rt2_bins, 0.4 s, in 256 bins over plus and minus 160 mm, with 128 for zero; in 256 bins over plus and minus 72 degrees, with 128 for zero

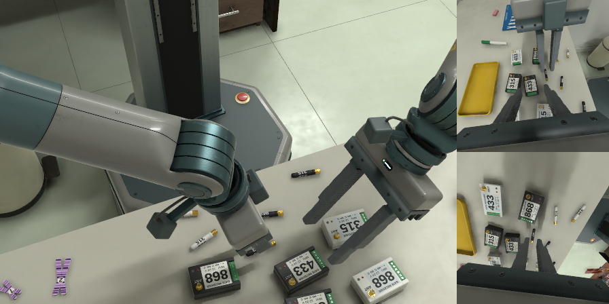R 631 -148 851, 1 31 -95, -100 3 0, 20. L 686 -68 876, -1 -57 -82, -100 1 0, 59. Camera 952 -348 1582, -53 25 -81, 44 90 -1

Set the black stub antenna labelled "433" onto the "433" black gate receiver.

0 127 128 112 128 127 128 215 128 128 128 128 128 128 138
